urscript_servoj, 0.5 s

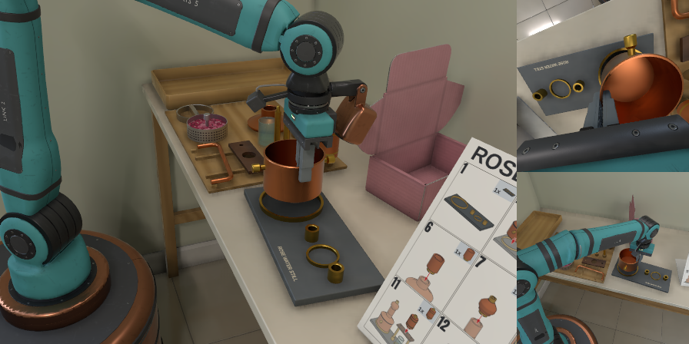R joints 31 1 105 0 73 -33, 576 -307 113, 0 0 -100, -3 100 0, 4. Camera 324 -1004 531, 21 84 -49, 97 -23 2
servoj([0.5400, 0.0213, 1.8410, 0.0045, 1.2736, -0.5690])
rq_move(247)

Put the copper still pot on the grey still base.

servoj([0.5421, 0.0303, 1.8734, 0.0052, 1.2335, -0.5802])
rq_move(254)
